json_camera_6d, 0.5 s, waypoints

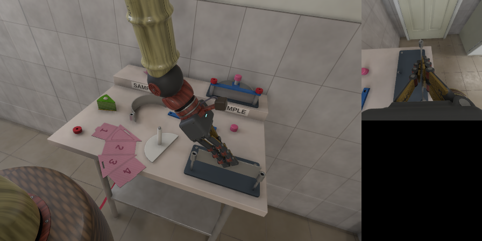R 132 107 524, 60 73 33, -31 60 -74, 2. Camera 515, 8 -76 -64
{"arm": {"position": [0.132, 0.107, 0.524], "rotation": [0.735, -0.345, -0.584, -0.310, 0.595, -0.742], "gripper": 0.002}}

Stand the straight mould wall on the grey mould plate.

{"arm": {"position": [0.128, 0.145, 0.556], "rotation": [0.736, -0.344, -0.583, -0.309, 0.596, -0.741], "gripper": 0.000}}
